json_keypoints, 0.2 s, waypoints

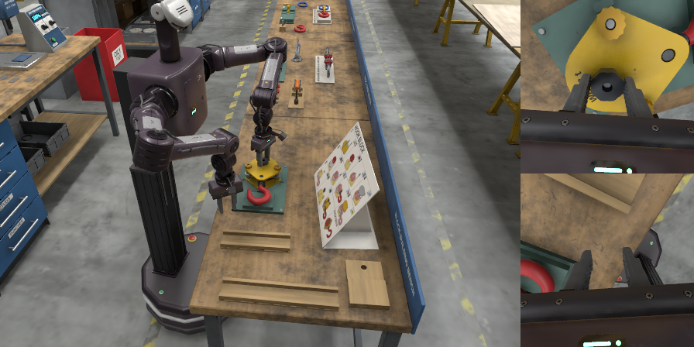R 322 -229 940, 0 0 -100, -77 -64 0, 38. L 369 79 946, 0 0 -100, -33 -94 0, 41. Base. Camera 749 -1259 1920, -23 77 -60, 96 28 -1
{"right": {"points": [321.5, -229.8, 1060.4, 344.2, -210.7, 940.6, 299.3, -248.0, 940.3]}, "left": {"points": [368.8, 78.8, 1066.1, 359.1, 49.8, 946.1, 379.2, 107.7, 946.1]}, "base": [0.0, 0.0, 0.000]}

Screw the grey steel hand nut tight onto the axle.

{"left": {"points": [368.8, 78.5, 1065.1, 358.8, 53.8, 945.1, 379.3, 103.0, 945.1]}, "base": [0.0, 0.1, 0.000]}
